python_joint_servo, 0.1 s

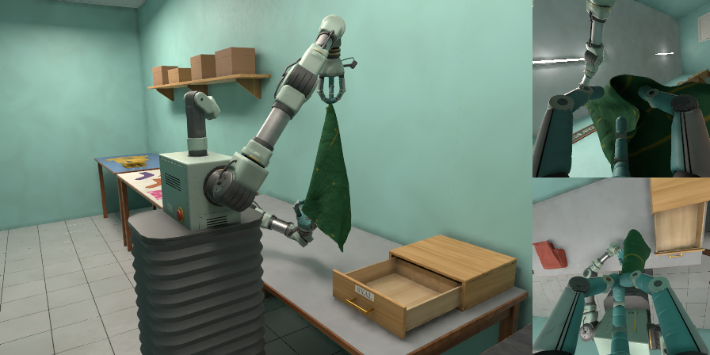R joints 147 8 -119 37 -94 145 -76, 495 -114 678, 16 18 -97, -63 -74 -24, 0, tips 0 -9 143, 6 1 141, -10 1 142. L joints 52 13 -82 68 -10 97 26, 430 -84 293, -28 -62 73, -30 -67 -68, 57, tips 0 37 147, 32 -18 147, -32 -18 147. Torso joints 410. Base. Camera -449 -1204 691, 51 84 -20, 85 -52 -3
right.servo_j([2.562, 0.147, -2.069, 0.641, -1.638, 2.524, -1.321])
right.gripper.move(0.000)
right.move_thumb(0.000, -0.009, 0.143)
right.move_index(0.006, 0.001, 0.141)
right.move_middle(-0.010, 0.001, 0.142)
left.servo_j([0.900, 0.226, -1.435, 1.181, -0.171, 1.691, 0.456])
left.gripper.move(0.057)
left.move_thumb(0.000, 0.037, 0.147)
left.move_index(0.032, -0.018, 0.147)
left.move_middle(-0.032, -0.018, 0.147)
torso.move(0.410)
base.move(0.000, 0.000, 0.000)

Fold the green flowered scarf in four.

right.servo_j([2.562, 0.147, -2.070, 0.641, -1.638, 2.525, -1.322])
right.gripper.move(0.027)
right.move_thumb(0.000, 0.014, 0.127)
right.move_index(-0.022, -0.013, 0.115)
right.move_middle(0.022, -0.013, 0.115)
left.servo_j([0.908, 0.228, -1.432, 1.215, -0.145, 1.644, 0.472])
left.move_index(0.031, -0.018, 0.147)
left.move_middle(-0.031, -0.018, 0.147)
